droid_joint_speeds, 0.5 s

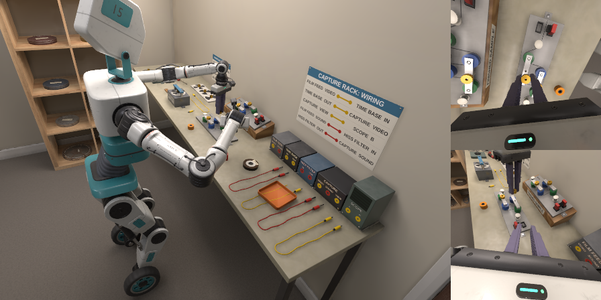R joints 60 60 -53 106 -82 54 -23, 543 -147 153, 40 69 -60, 86 -51 0, 24. L joints 86 7 -67 48 72 -105 150, 601 98 112, -1 0 -100, -93 -38 0, 24. Torso joints 349. Base. Camera -96 -1124 818, 43 70 -57, 87 -49 7

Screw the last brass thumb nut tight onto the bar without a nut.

[-0.15, 0.38, -0.06, 0.29, -0.08, 0.08, 0.09, 0.71, -0.09, -0.02, -0.02, 0.00, -0.05, 0.08, 0.07, 1.00, 0.000, 0.000, 0.000, 0.000]
